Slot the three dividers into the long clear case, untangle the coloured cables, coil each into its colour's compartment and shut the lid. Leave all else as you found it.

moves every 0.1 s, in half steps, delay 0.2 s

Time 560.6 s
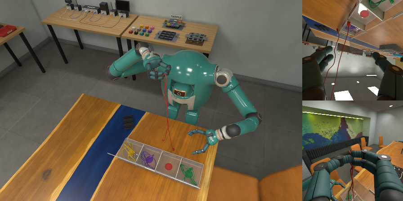C548 R505637407540500408408499460000t500493630i512504630m488504631e432689479 L549750389415553500509515401098t500558646i512444647m488443647e651752430

hold
hold
hold
hold
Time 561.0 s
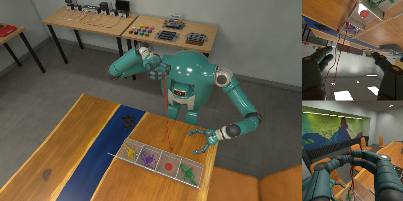C548 R505637407540500408408499460000t500493630i512504630m488504631e432689479 L549750389415553500509515401098t500558646i512444647m488443647e651752430

hold
hold
hold
hold
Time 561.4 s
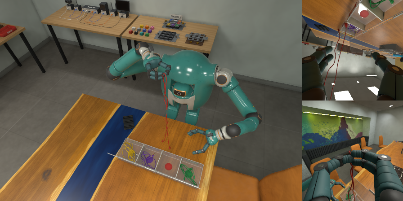C548 R505637407540500408408499460000t500493630i512504630m488504631e432689479 L549750389415553500509515401098t500558646i512444647m488443647e651752430

hold
hold
hold
hold
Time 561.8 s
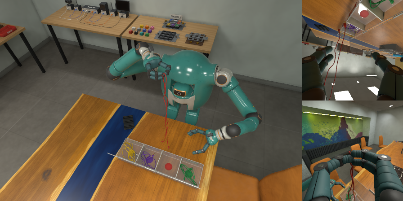C548 R505637407540500408408499460000t500493630i512504630m488504631e432689479 L549750389415553500509515401098t500558646i512444647m488443647e651752430

hold
hold
hold
hold
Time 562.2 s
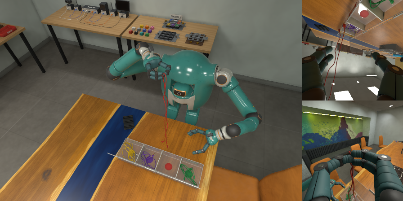C548 R505637407540500408408499460000t500493630i512504630m488504631e432689479 L549750389415553500509515401098t500558646i512444647m488443647e651752430

hold
hold
hold
hold
